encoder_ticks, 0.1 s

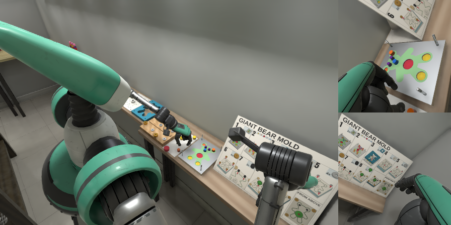R joints 2 66 46 128 78 -106 20, 338 -400 369, 0 0 -100, 100 0 0, 96, tips 15 -12 123, 21 106 124, 4 106 125, -13 107 122, -28 104 102. L joints 76 53 -100 120 39 -49 52, 425 82 63, 1 0 -100, -84 54 -1, 15, tips 15 -26 125, 15 -69 126, 7 -43 74, -10 -41 66, -21 -40 59. Torso joints 347. Base. Camera -12 -479 810, 42 68 -60, 83 -55 -3
2066,2797,2575,3503,2941,839,2275,96,15,-12,123,21,106,124,4,106,125,-13,107,122,-28,104,102,2912,2652,909,3410,2495,1496,2645,15,15,-26,125,15,-69,126,7,-43,74,-10,-41,66,-21,-40,59,347,0,0,2048

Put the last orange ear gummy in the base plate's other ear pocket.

2065,2798,2573,3502,2940,841,2274,96,15,-12,123,21,106,124,4,106,125,-13,107,122,-28,104,102,2903,2697,880,3419,2518,1571,2549,15,15,-25,125,15,-69,126,6,-44,74,-10,-40,66,-21,-39,59,347,0,0,2048
